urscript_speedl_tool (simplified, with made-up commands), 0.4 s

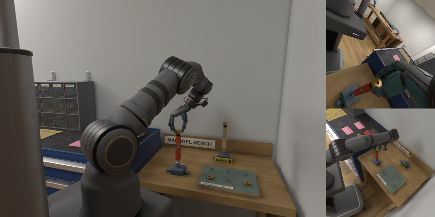R 66 240 833, 1 100 0, -100 1 -3, 17, tips 13 24 105, 21 53 105, 5 54 105. Base. Camera 1217, 0 17 99, 100 0 0

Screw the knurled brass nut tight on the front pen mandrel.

speedl(in_tool([0.001, 0.000, 0.002, -0.01, 0.01, 1.91]), a=5)
rq_move(247)
set_thumb([-0.001, 0.002, -0.003])
set_index([0.000, 0.000, 0.000])
set_middle([0.000, 0.000, 0.000])
set_base([0.000, 0.000, 0.000])
